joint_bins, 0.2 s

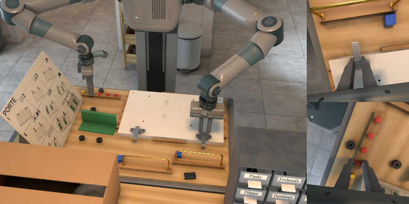R joints 92 53 -119 137 -110 71 -17, 402 -251 841, 0 0 -100, 97 25 0, 27. L joints 91 43 -110 92 -91 70 -131, 641 293 849, 1 0 -100, 0 -100 0, 17. Torso joints 715. Base. Camera 1726 241 1935, -76 -11 -65, -14 99 -1

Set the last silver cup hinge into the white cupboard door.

128 128 128 128 128 128 127 0 128 127 128 128 128 128 128 54 128 128 128 128
